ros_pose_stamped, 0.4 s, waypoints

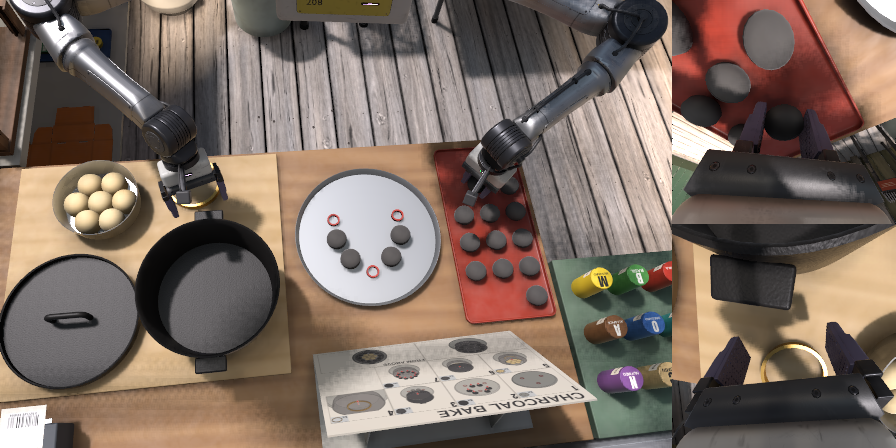R 509 -303 87, 38 16 -91, 39 -92 0, 94. L 443 310 48, 0 0 -100, -70 -71 0, 42. Base. Camera 951 -84 1075, -37 6 -93, 2 100 6
right_pose: {position: {x: 0.5092, y: -0.3032, z: 0.0870}, orientation: {x: -0.958, y: -0.193, z: -0.209, w: 0.042}}
right_gripper: {position: 0.0940}
left_pose: {position: {x: 0.4428, y: 0.3098, z: 0.0480}, orientation: {x: 0.925, y: -0.380, z: 0.000, w: 0.000}}
left_gripper: {position: 0.0422}
base: {forward: 0.0000, left: 0.0000, turn_left: 0.000}

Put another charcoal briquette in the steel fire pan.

right_pose: {position: {x: 0.5098, y: -0.3042, z: 0.0881}, orientation: {x: -0.958, y: -0.193, z: -0.209, w: 0.042}}
left_pose: {position: {x: 0.4740, y: 0.1449, z: 0.0556}, orientation: {x: 0.936, y: -0.353, z: 0.000, w: 0.001}}
left_gripper: {position: 0.0328}
